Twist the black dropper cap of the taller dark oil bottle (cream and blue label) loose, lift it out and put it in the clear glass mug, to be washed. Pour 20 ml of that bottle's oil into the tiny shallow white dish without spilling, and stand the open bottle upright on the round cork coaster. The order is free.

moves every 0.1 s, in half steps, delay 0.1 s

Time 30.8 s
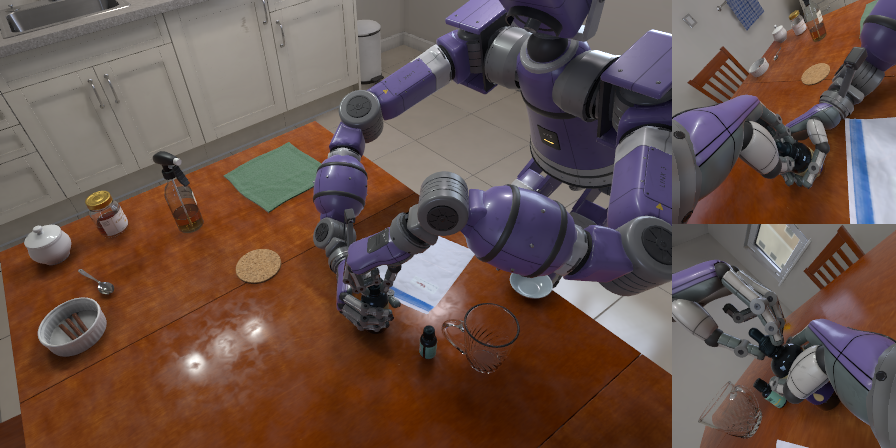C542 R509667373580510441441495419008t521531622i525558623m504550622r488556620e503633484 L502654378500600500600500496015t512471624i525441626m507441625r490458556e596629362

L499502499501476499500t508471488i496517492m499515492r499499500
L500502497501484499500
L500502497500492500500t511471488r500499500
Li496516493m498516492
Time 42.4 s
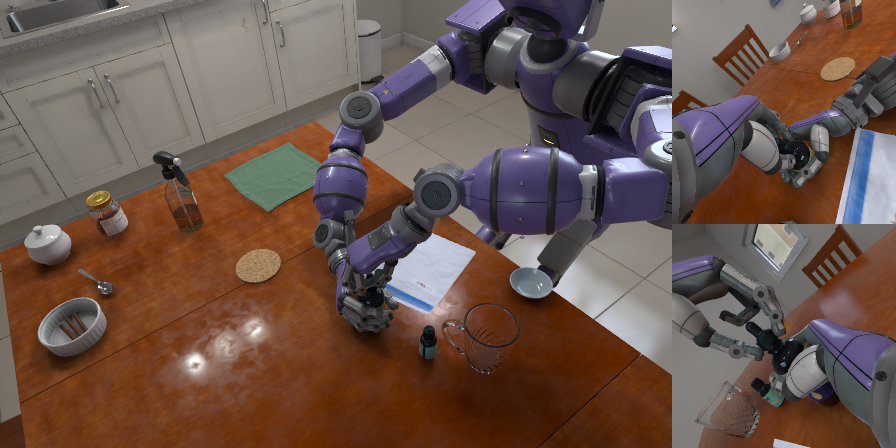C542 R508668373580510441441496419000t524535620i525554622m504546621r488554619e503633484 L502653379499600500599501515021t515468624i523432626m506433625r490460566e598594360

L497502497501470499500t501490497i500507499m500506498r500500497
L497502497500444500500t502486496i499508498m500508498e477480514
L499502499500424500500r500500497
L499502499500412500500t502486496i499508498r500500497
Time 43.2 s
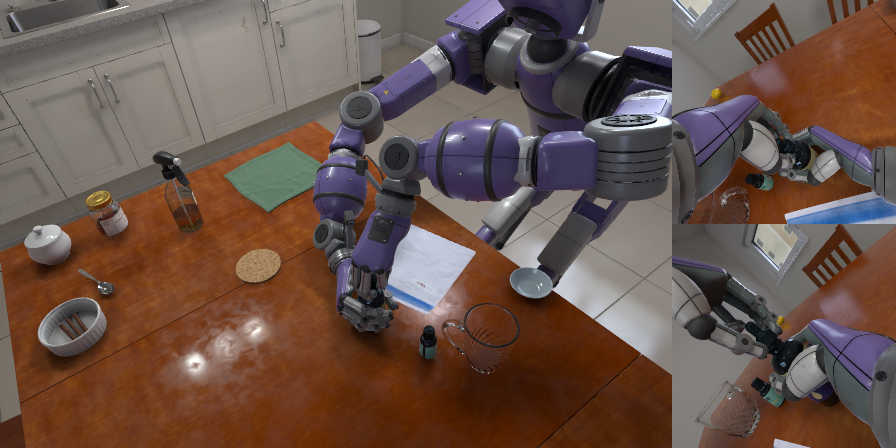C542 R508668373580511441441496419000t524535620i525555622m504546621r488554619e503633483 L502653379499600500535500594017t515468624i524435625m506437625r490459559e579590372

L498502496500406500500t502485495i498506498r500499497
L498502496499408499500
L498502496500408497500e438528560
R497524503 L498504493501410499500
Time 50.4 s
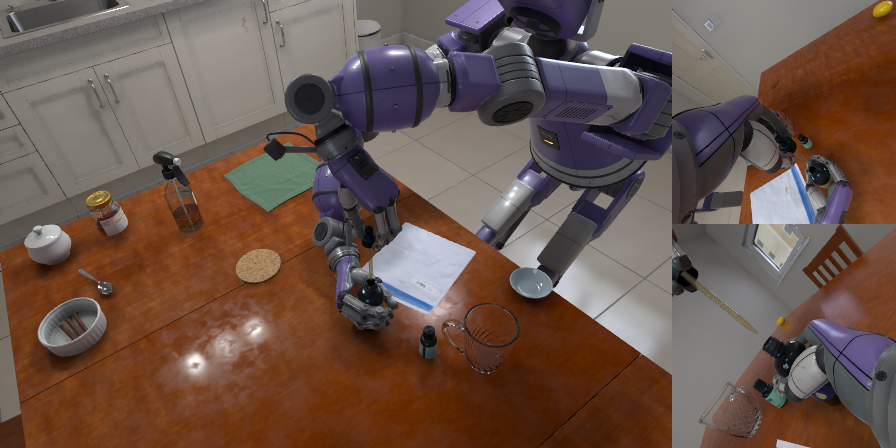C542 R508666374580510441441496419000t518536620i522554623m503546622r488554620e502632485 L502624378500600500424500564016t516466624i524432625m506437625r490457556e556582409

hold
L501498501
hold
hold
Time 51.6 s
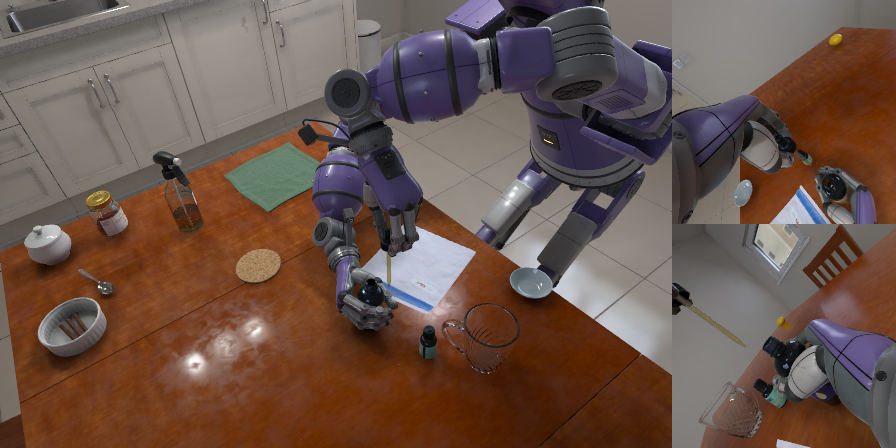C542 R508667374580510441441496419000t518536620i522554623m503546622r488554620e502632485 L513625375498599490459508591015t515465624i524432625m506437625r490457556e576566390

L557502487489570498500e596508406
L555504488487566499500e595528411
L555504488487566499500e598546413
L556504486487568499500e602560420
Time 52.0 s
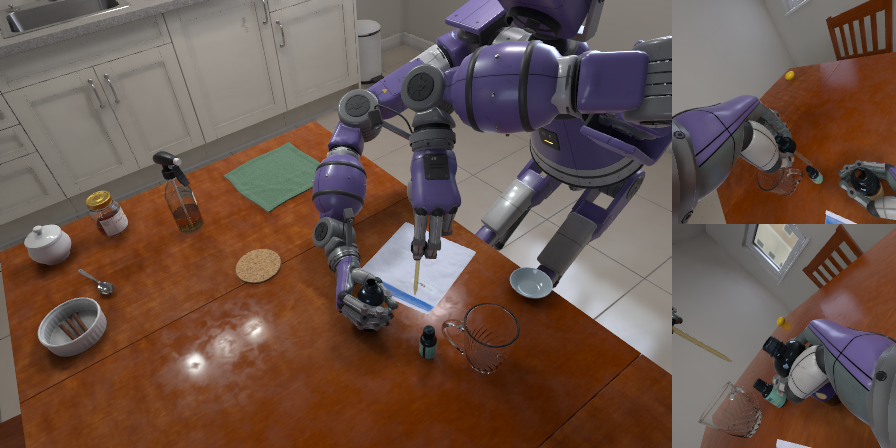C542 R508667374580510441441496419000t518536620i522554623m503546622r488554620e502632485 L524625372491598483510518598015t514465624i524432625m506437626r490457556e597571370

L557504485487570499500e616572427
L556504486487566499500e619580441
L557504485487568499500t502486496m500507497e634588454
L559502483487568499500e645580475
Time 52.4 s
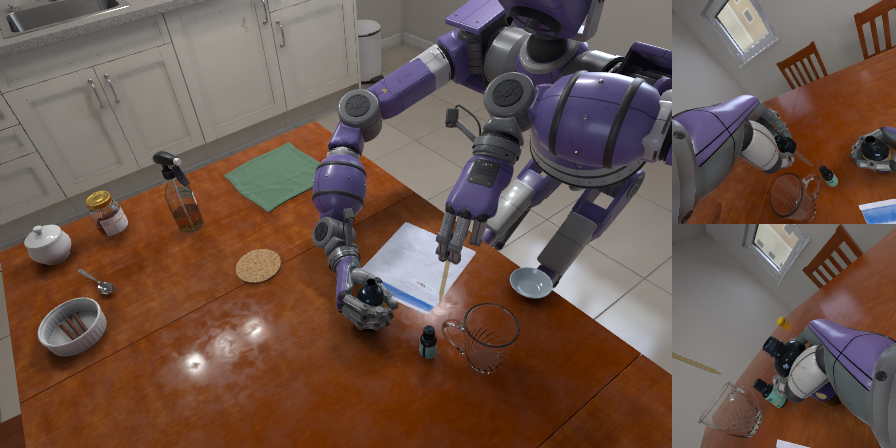C542 R508666374580510441441496419000t518536620i522554623m503546622r488554620e502632485 L536625368482596480557527578015t514465624i524432625m506437625r490457556e624588357

L559504480487568499500e647568499
L557504482487570499500e647566517
L556504483487568499500e632562531
L556504483489568498500
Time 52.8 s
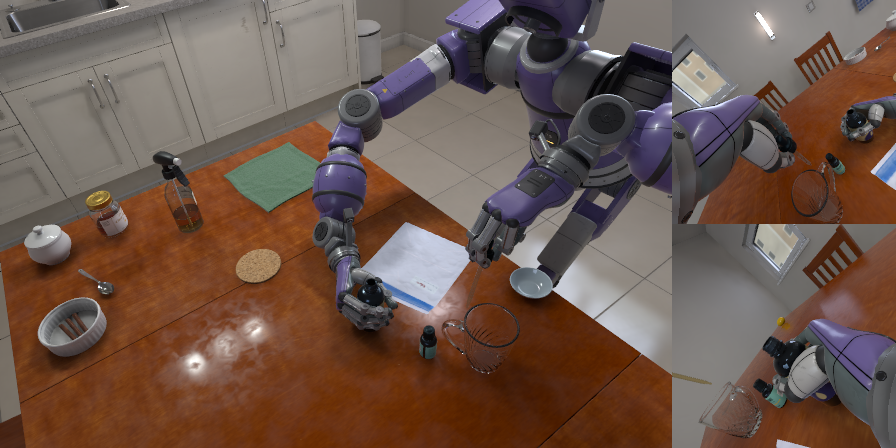C542 R508667374580510441441496419000t518536620i522554623m503546622r488554620e502632485 L548626365473594481587533537015t515465624i524432625m507437625r490457556e654602359

L553504483489566498500
L549502482490562499500
L543500485492554500500
L532500489496540502500
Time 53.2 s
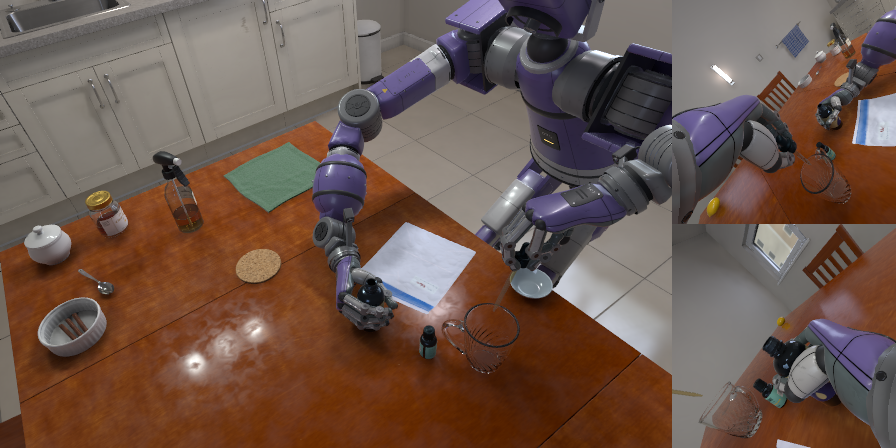C542 R508666374580510441441496419000t518536620i522554623m503546622r488554620e502632485 L559626362466593486594533492015t515465624i524432625m507437625r490457556e669609367

L521500492497528500500
L508500497500514500500
L501500499t502487496m499505498
Lt502490497i498506499m499504499
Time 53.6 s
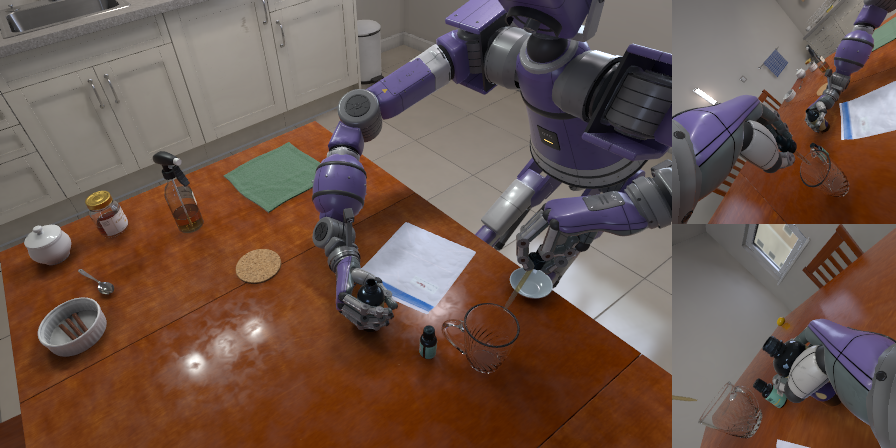C542 R508667374580510441441496419000t518536620i522554623m503546622r488554620e502632485 L562626361464593490592534479015t515465624i524432625m506437625r490457556e671610368

hold
L500502500
L500508500499502499500i499507498
L499516499
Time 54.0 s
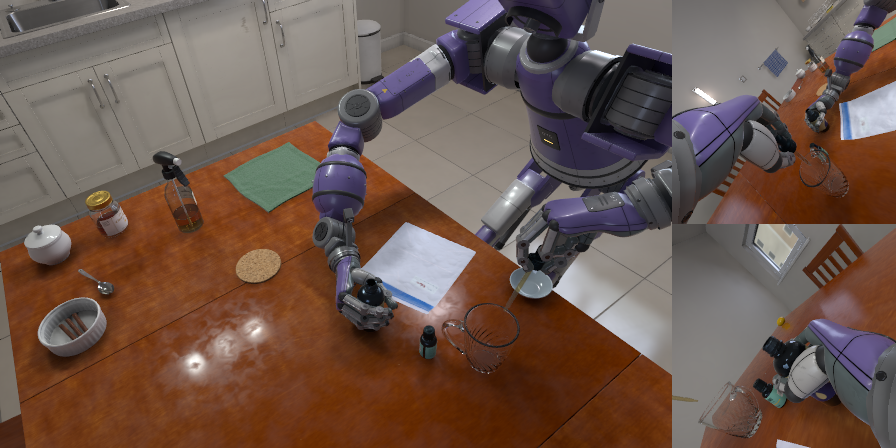C542 R508667374580510441441496419000t518536620i522554623m503546622r488554620e502632485 L562627361464593490592533479016t516465624i523432626m506437626r490457556e671610368

L496530496
L490544493
L483554495
L478556494
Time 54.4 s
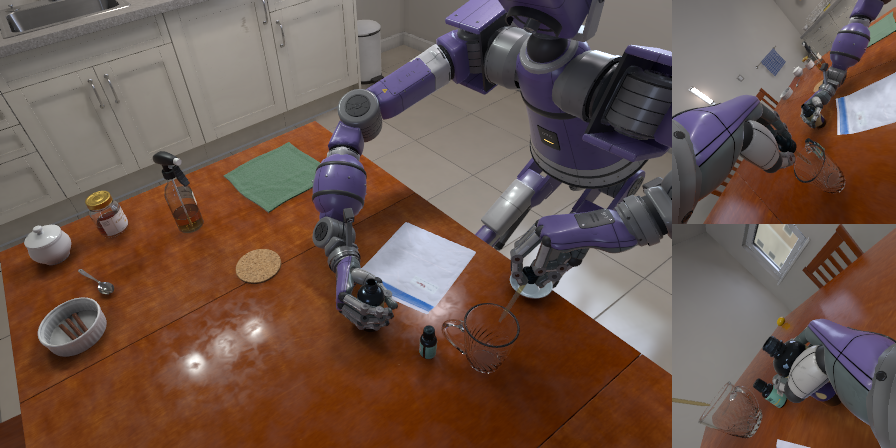C542 R508667374580510441441496419000t518536620i522554623m503546622r488554620e502632485 L559636360464593490592533478016t516465624i523432625m506437626r490457556e670610367

L478554494
L481550494t500490497
L484546496
L487536496
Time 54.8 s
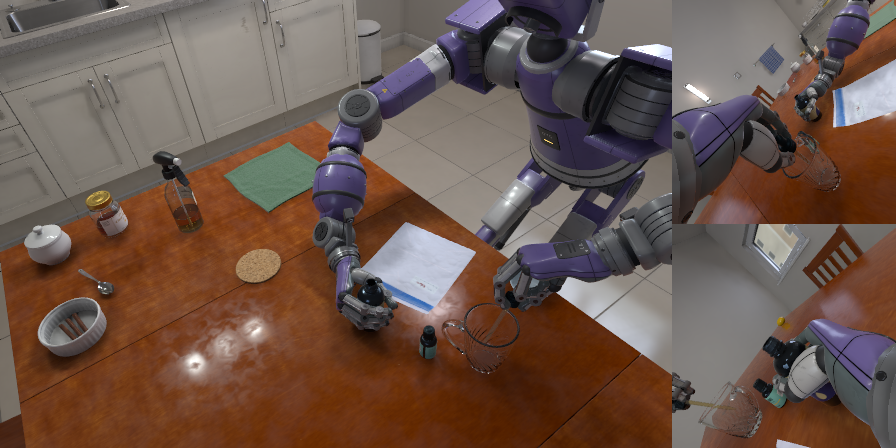C542 R508667374580510441441496419000t518536620i522554623m503546622r488554620e502632485 L555647358464593490592533478016t516465624i523432625m506437626r490457556e667610365

L489530498
L490528496
L493520499
L494512500
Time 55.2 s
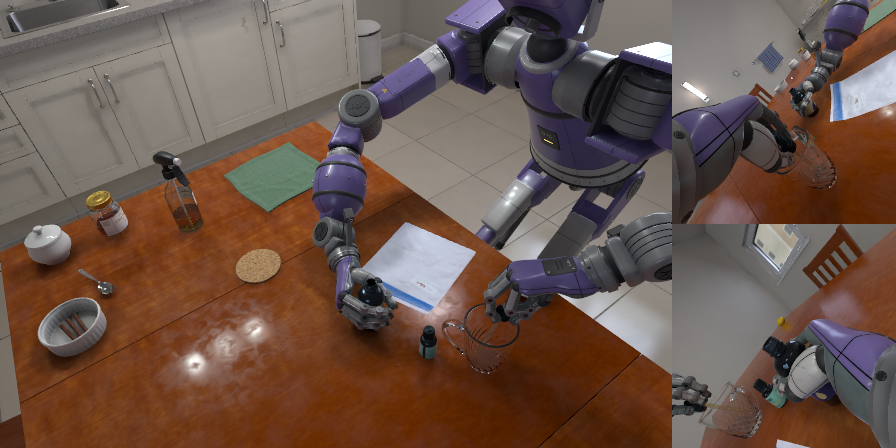C542 R508667374580510441441496419000t518536620i522554623m503546622r488554620e502632485 L553653358464593490592533478016t515465624i523432625m506437626r490457556e665610364

L497506500
hold
hold
hold
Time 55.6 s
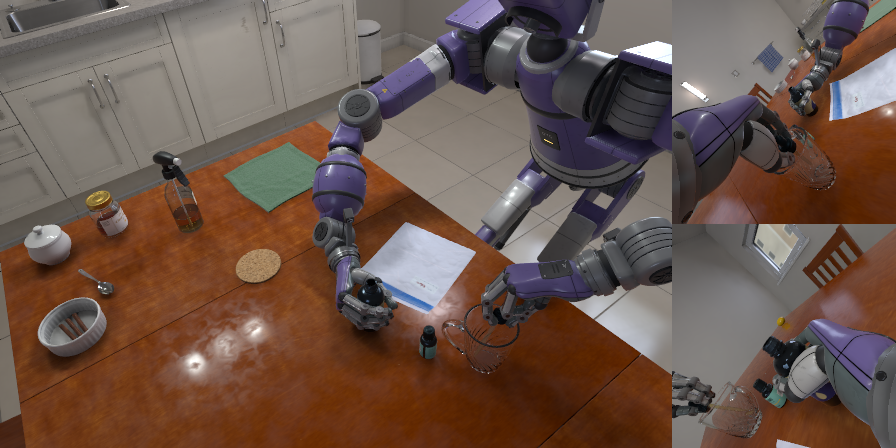C542 R508667374580510441441496419000t518536620i522554623m503546622r488554620e502632485 L552653358464593490592533478016t515465624i523432625m506437626r490457556e665610364

L499502499
L499506499
L499508499t499490497m501504498
L499510499
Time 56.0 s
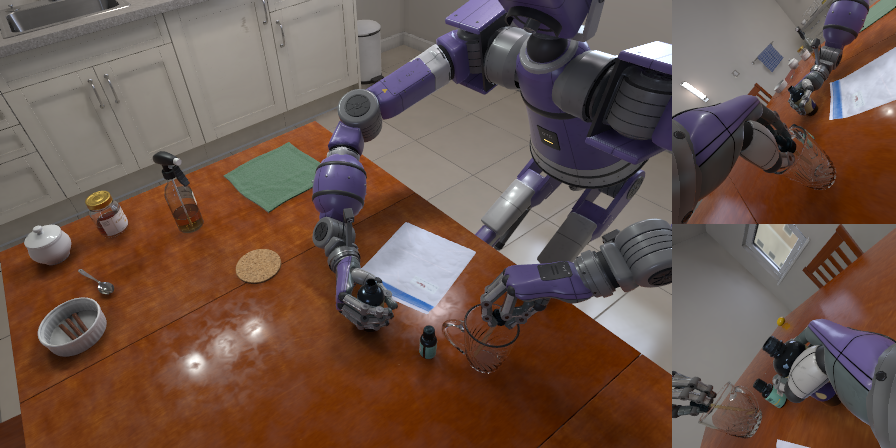C542 R508667374580510441441496419000t518536620i522554623m503546622r488554620e502632485 L552654357464593490592533479016t515465624i523432625m506437626r490457556e664610364

L497510500
L496508499
L496508499
L497508500
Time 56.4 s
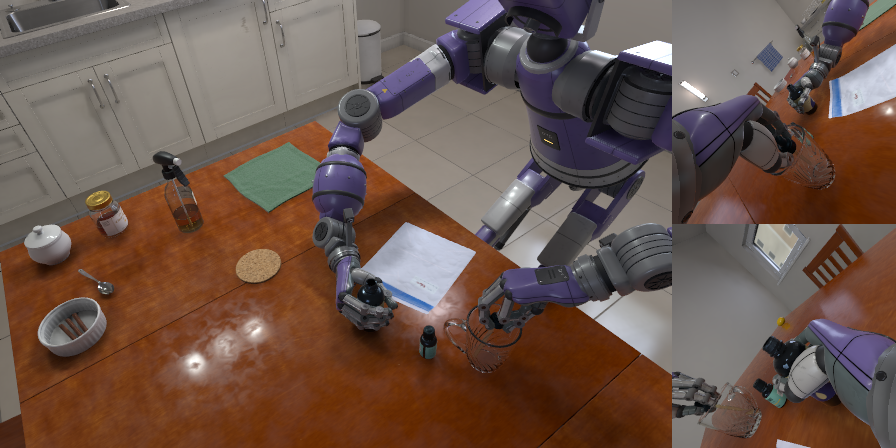C542 R508667374580510441441496419000t518536620i522554623m503546622r488554620e502632485 L551656357464593489592533478016t514465624i524432625m507437625r490457556e663610363

L503500500t502489497i499507498m500506498
hold
Lt503489497
hold
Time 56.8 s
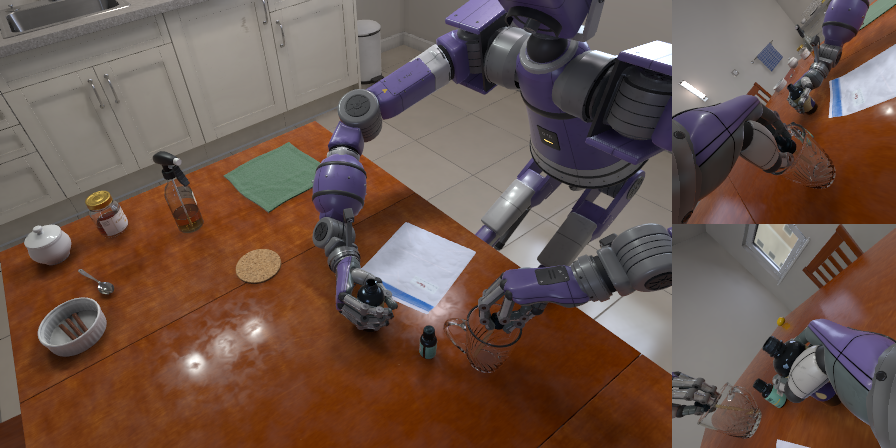C542 R508667374580510441441496419000t518536620i522554623m503546622r488554620e502632485 L552656357464593490592533479016t514465624i524432625m507437625r490457556e663610363

hold
hold
Lt501494498i500504499m500503499
Lt500499500i500501500m500501500
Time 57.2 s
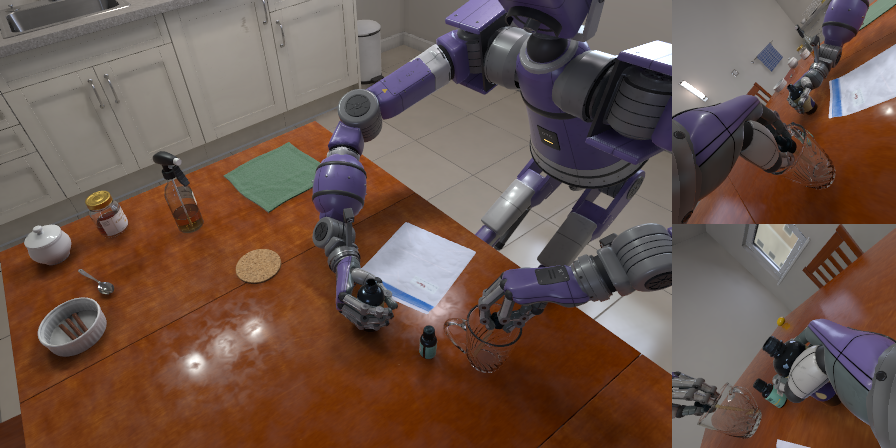C542 R508667374580510441441496419000t518536620i522554623m503546622r488554620e502632485 L552656357464593490592533478016t515465624i524432625m507437625r490457556e663610363

Lt500501500i500499500m500499500
Lt500502500i499498500m500498500
Lt500502500i500498500m500498500
Lt500503500i500497500m500497500
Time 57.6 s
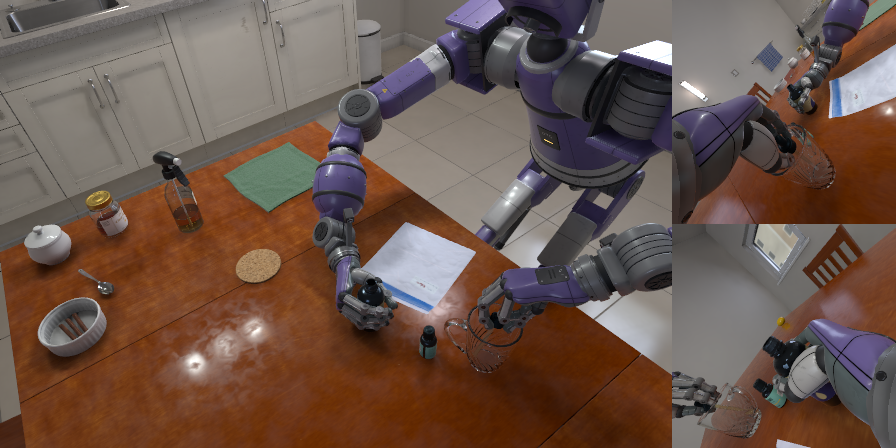C542 R508667374580510441441496419000t518536620i522554623m503546622r488554620e502632485 L552656357464593490592533478020t515467624i524430625m507435626r490457556e663610363

Lt500511500i500494500m500494500r500501503
Lt501513500r500503506
Lt501513500i500498500r500502507
Li500502500m500499500r500502506
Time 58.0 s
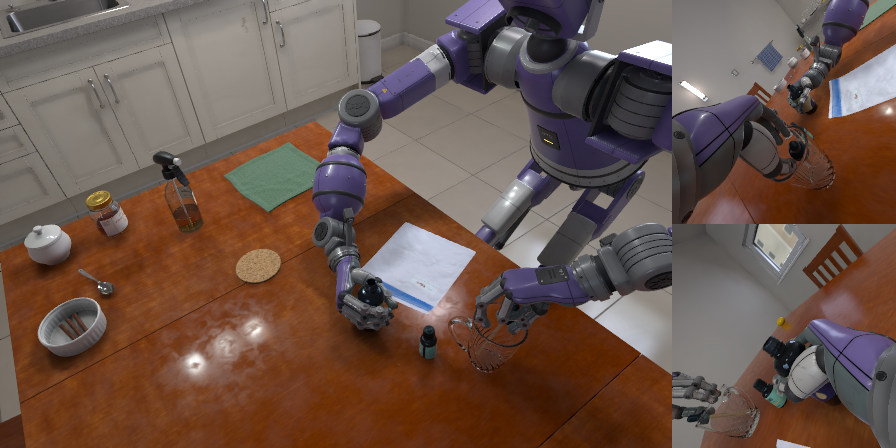C542 R508667374580510441441496419000t518536620i522554623m503546622r488554620e502632485 L552656357464593490592533478034t515476624i524426625m507429626r490459561e663610363

Lt501507500r500500505
Lt500503500
R500496500 Lt500498500m500502499
R500492500 Lt500491499i500502500m500505498r500500499
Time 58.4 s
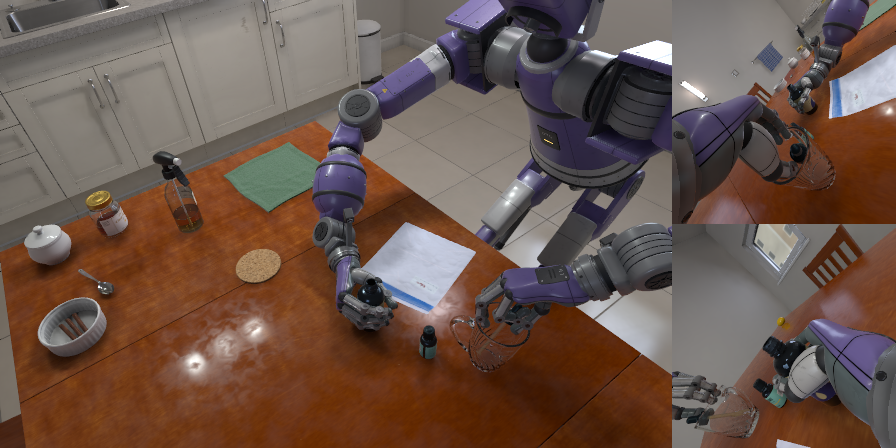C542 R508666374580510441441496419000t518536620i522554623m503546622r488554620e502632485 L552656357464593490592533478034t515478624i524428625m507429626r490459566e663610363

R504482501501500501500 Lt501484497i499506499m499508497r500500497
R512472505502498504500 Lt502482496i499509498m499508497
R525464512503496511500 Lt500507502i500500501m500496502r500500502
R540458518505494515500 L501498501t500516503i501496501m500493502
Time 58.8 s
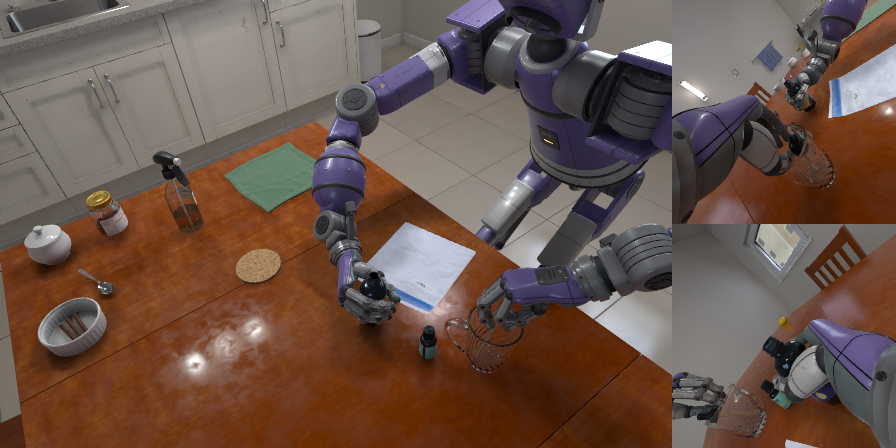C542 R511661375580514442442495418000t518536620i522554623m503546622r488554620e500628488 L552656357464593490592533478011t516462621i523435624m506437623r490460563e663610363

R556456524507490520500 L503494503t499523504i501493501m500491502
R566462528511488524500 L504490501t500517501
R575468530511488526500e486438525 L507484501m500498500
R579476532510488528500e491442516 L509476502
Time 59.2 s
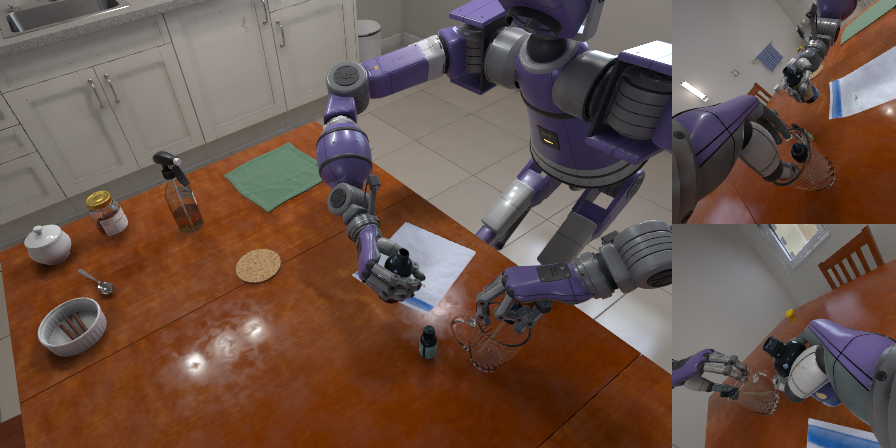C542 R525654381581531450450492414000t518535620i522554623m503546622r488554620e496616495 L553654358464593490592533478042t515485625i524428625m506428625r490460566e665610364

R582486529511488529500 L513466504t500502500
R586492527511486529500 L516458504t500499500
R586502524513486528500 L520456502t500497500
R584510520511488526500 L528454496t500493500
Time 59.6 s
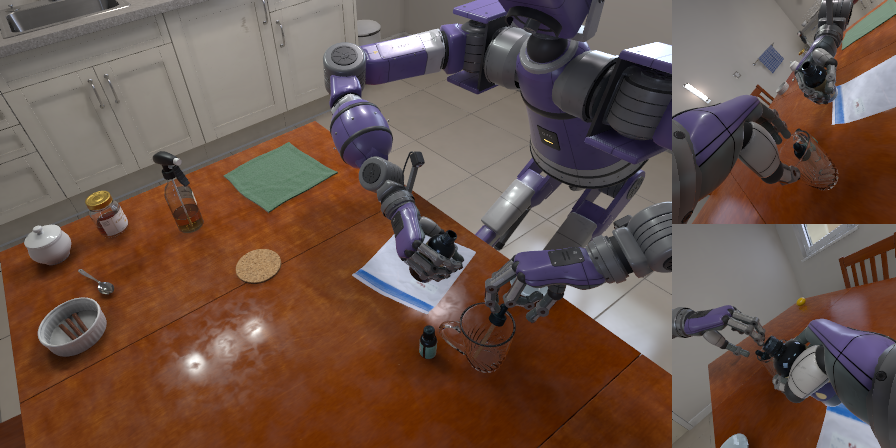C542 R543653387576551460460490409000t518535620i522554623m503546622r488554620e495608496 L556645358464593489592533479043t515486625i524428625m506428625r490459566e668610366

R587518517510488528500 L539454487
R586526516511488526500e508510467 L550456475t500495500
R581532515510488525500e511514461 L555458466
R571532511508490521500e514512458 L555462466
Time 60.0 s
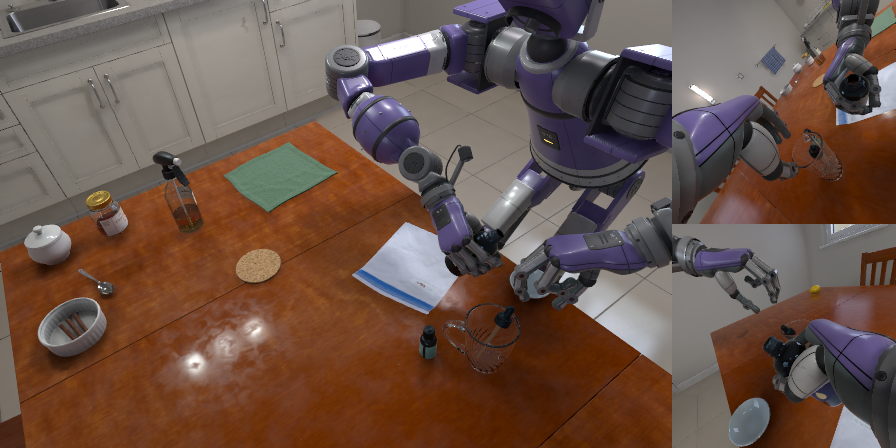C542 R561659391567568471470490405000t518535620i522554623m503546622r488554620e497610489 L566636353464593489592533478037t515479625i524428625m506428625r490459566e675611371

R557528509506492517500e512508463 L548468471
R536518505503494511500e509506476 L534476480
R520512505503498506500e506502484 L519486488
R507504501 L508494494499500499500
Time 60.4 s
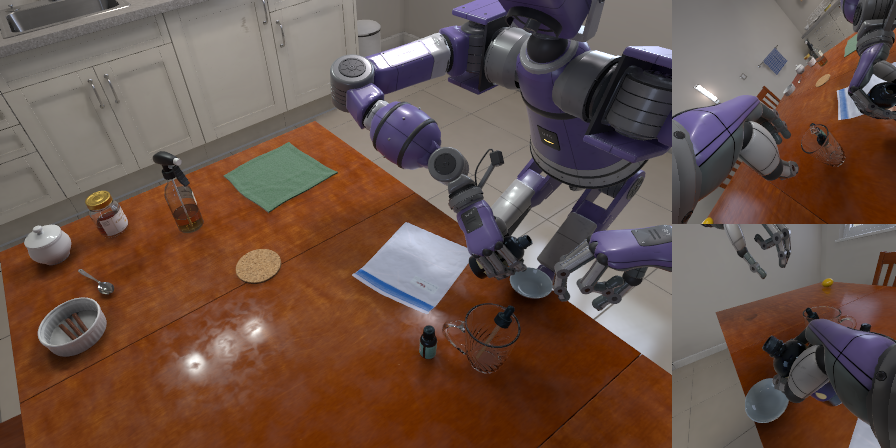C542 R570664393562575476474490404000t518535620i522554623m503546622r488554620e499612484 L574630349464593490592533478036t515479625i524428625m506428625r490459566e678612374

R503500500501500501500
L500500500
hold
hold
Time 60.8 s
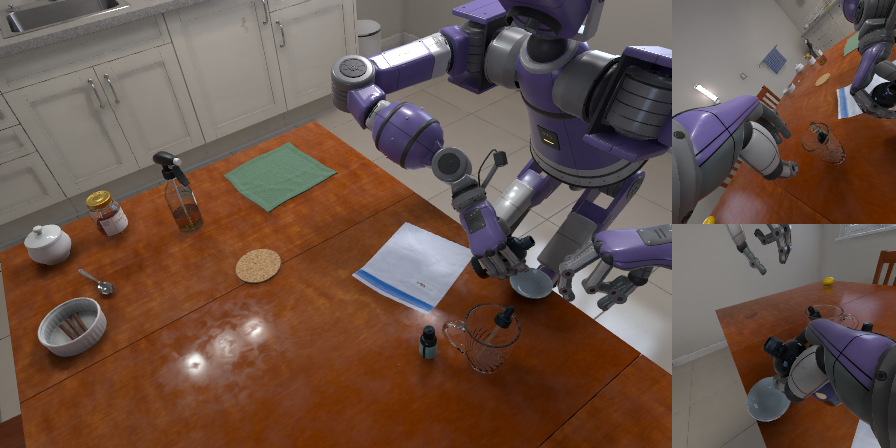C542 R570664393562575477474491404000t518535620i522554623m503546622r488554620e499612483 L574630348465593489592533478036t515479625i524428625m506428625r490459566e678612374

hold
hold
hold
hold
